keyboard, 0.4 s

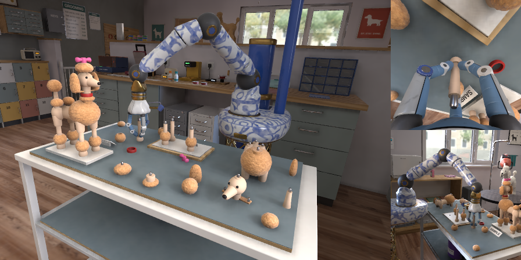R -223 333 941, 0 100 -1, -44 0 -90, 11, tips 0 -14 146, 11 7 146, -12 7 146. Base. Camera 385, 2 31 95, 100 -5 0

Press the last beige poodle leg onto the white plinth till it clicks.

> d27 r72 s5 j1 x11 thumb 0 1 -1 index -1 -1 -1 middle 2 -1 -2
